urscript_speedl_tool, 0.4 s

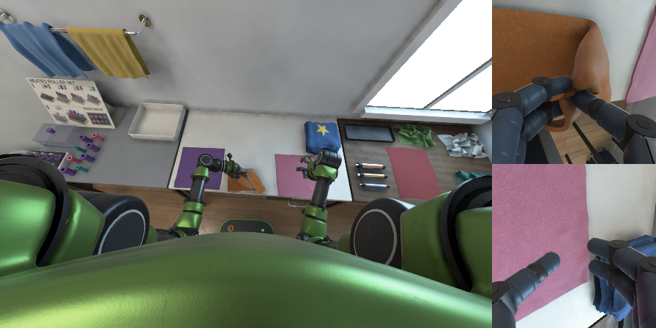R 312 813 352, -6 81 59, 4 -59 81, 26, tips 0 -22 146, 12 21 147, -12 21 147. L -23 860 317, 48 88 1, 88 -48 4, 0, tips 0 6 142, 12 -10 145, -12 -8 144. Base. Head 3 66. Camera 1730, 0 91 41, 100 0 0

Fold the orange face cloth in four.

speedl(in_tool([0.001, 0.000, 0.000, 0.00, 0.00, 0.00]), a=5) # right
rq_move(202) # right
set_thumb([0.000, 0.000, 0.000]) # right
set_index([0.000, 0.000, 0.000]) # right
set_middle([0.000, 0.000, 0.000]) # right
speedl(in_tool([0.001, -0.014, -0.002, -0.02, 0.00, 0.00]), a=5) # left
rq_move(255) # left
set_thumb([0.000, 0.000, 0.000]) # left
set_index([0.000, 0.003, -0.001]) # left
set_middle([0.000, 0.000, 0.000]) # left
set_base([0.000, 0.000, 0.000])
set_head([0.00, 0.00])
